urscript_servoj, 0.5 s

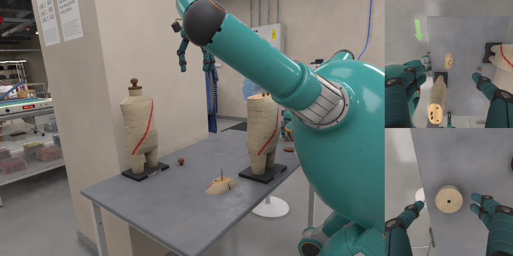R joints 107 130 -117 112 98 -55 -78, 275 -577 763, 0 0 -100, 22 97 0, 90, tips 0 -58 146, 12 51 147, -12 49 147. L joints 154 74 -81 92 -53 115 45, 428 204 1185, 0 0 -100, 97 -25 0, 89, tips 0 54 146, 12 -52 147, -12 -53 147. Torso joints 377. Base. Camera 12 935 1195, 50 -83 -24, -86 -50 -7
servoj([1.8675, 2.2701, -2.0351, 1.9521, 1.7039, -0.9678, -1.3670]) # right
rq_move(72) # right
set_thumb([0.000, -0.058, 0.146]) # right
set_index([0.012, 0.051, 0.147]) # right
set_middle([-0.012, 0.049, 0.147]) # right
servoj([2.6871, 1.2831, -1.4140, 1.5978, -0.9265, 2.0080, 0.7859]) # left
rq_move(75) # left
set_thumb([0.000, 0.054, 0.146]) # left
set_index([0.012, -0.052, 0.147]) # left
set_middle([-0.012, -0.053, 0.147]) # left
set_torso([0.377])
set_base([0.000, 0.000, 0.0000])

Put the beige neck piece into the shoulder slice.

servoj([1.8585, 2.2518, -2.0587, 1.9467, 1.6991, -0.9329, -1.3618]) # right
rq_move(107) # right
set_thumb([0.000, -0.048, 0.145]) # right
set_index([0.012, 0.041, 0.147]) # right
set_middle([-0.012, 0.040, 0.147]) # right
rq_move(73) # left
set_thumb([0.000, 0.055, 0.146]) # left
set_index([0.012, -0.053, 0.147]) # left
set_base([0.000, 0.000, 0.0004])
